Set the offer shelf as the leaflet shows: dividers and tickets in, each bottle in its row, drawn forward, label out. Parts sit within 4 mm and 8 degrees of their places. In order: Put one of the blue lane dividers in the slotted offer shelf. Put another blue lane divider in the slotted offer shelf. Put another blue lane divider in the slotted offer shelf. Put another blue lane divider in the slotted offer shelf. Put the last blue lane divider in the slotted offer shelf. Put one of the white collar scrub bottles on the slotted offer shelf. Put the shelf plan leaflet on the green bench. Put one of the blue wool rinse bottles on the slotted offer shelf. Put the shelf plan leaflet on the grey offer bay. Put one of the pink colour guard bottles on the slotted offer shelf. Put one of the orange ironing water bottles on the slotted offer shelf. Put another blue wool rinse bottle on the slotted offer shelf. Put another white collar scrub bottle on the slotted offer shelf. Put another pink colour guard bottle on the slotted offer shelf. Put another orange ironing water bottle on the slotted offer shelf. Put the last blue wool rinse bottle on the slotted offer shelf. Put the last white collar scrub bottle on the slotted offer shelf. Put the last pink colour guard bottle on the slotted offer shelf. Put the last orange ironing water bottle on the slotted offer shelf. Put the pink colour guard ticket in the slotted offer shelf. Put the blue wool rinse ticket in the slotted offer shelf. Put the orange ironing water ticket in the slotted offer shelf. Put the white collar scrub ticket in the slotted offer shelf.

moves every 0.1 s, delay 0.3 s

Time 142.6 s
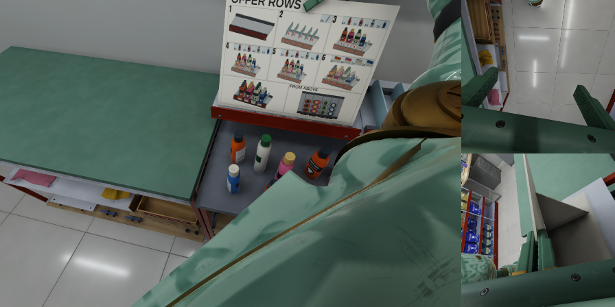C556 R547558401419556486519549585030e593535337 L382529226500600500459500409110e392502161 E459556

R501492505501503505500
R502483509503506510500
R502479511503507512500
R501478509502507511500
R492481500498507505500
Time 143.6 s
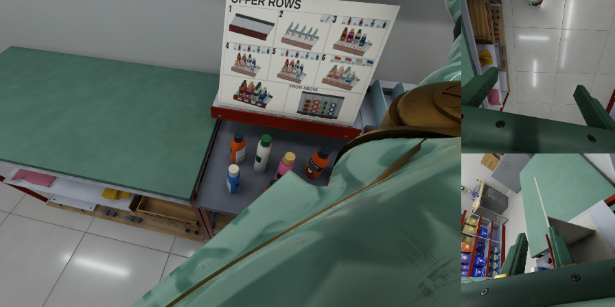C556 R540545401412548499530556577032e599533331 L382529226500600500459500409110e392502161 E459556

R457530466479515485500
R458535466481516485500
R459536466482517485500
R459535466483519485500
R459535466484520485500
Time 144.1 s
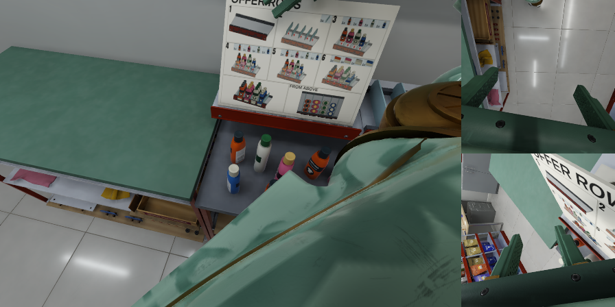C556 R518555383428569500563566542048e603532328 L382529226500600500459500409110e392502161 E459556

R459535467485520486500
R460535467486521486500e466513526
R461535467487522485500
R461533468489523485500
R460534467490524485500
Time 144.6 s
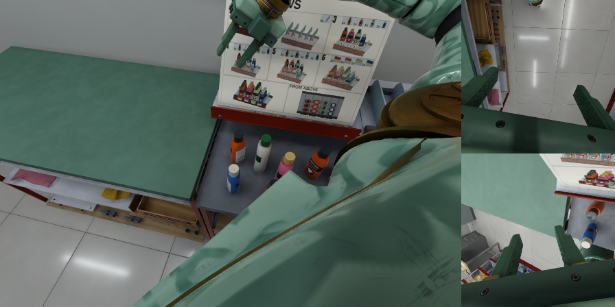C556 R497573366447585500585553500048e594537336 L382529226500600500459500409110e392502161 E459556

R460533467492524486500
R460534467493525486500
R460533467494525486500
R460533467496525486500
R464530471498522487500
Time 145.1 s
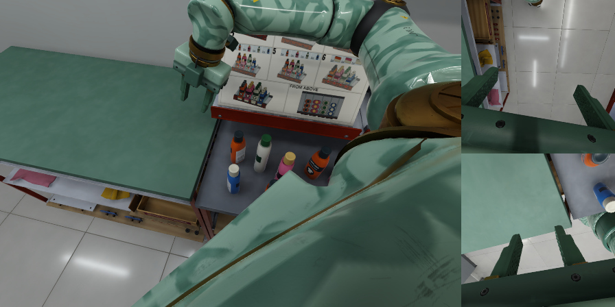C556 R475592348472596501585525454048e566545350 L382529226500600500459500409110e392502161 E459556

R469526474498520489500
R477518480499515492500
R486512487500510495500
R493506493500505498500
hold
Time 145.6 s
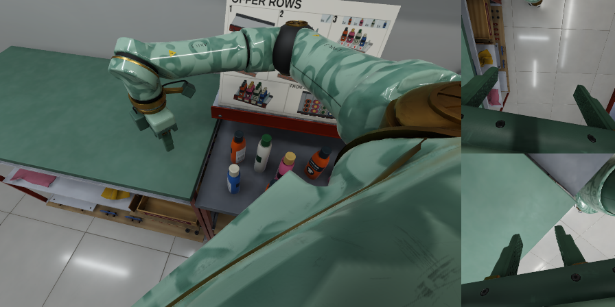C556 R455608333496600501561503421048e531554349 L382529226500600500459500409110e393502161 E459556

hold
hold
hold
hold
R501500500
hold
